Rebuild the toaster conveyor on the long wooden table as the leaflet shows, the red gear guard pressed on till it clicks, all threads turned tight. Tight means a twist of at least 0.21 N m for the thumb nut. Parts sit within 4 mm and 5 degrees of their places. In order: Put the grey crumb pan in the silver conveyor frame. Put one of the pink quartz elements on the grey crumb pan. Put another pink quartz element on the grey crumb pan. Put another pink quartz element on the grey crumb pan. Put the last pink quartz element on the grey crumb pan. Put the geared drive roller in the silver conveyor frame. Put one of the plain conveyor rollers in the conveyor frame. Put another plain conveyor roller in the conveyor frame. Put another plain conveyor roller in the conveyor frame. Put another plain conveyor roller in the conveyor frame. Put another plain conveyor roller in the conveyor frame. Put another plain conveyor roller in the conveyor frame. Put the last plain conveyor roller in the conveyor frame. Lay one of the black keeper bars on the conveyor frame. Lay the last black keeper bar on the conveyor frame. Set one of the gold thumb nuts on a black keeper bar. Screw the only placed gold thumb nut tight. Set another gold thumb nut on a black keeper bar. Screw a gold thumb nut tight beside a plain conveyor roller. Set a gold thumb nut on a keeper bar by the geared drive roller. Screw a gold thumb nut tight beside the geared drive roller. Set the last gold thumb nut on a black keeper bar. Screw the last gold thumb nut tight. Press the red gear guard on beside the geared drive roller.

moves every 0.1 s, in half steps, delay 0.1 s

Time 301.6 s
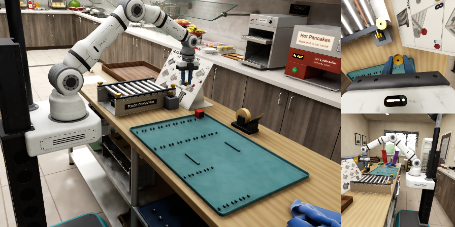C522 R529610636500600500589500545027e463515582

R431492590499416502500
R429496589499416502500
R429498589502416501500
R429496589502416501500
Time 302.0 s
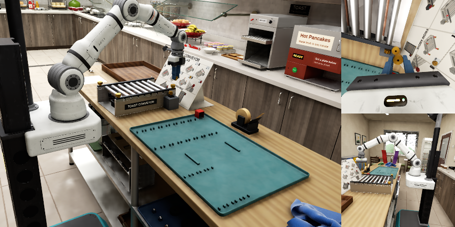C522 R515608654500600500550500587027e457515590

R429496589500416500500
R429498591500416500500
R429498591502416501500
R429496589502416501500
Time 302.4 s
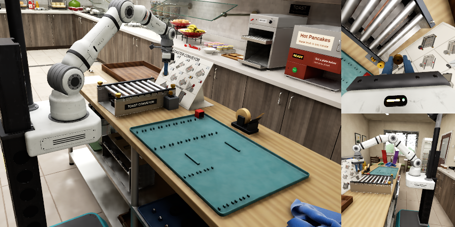C522 R500608672500600500493500600027e450518599

R432496588500418500500
R433498586500420500500
R438498580500426500500
R451498559502442501500
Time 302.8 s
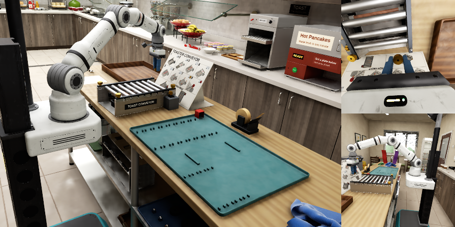C522 R486607689500600500440500580027e445525609

R469498541502462501500
R484498521502480501500
hold
hold
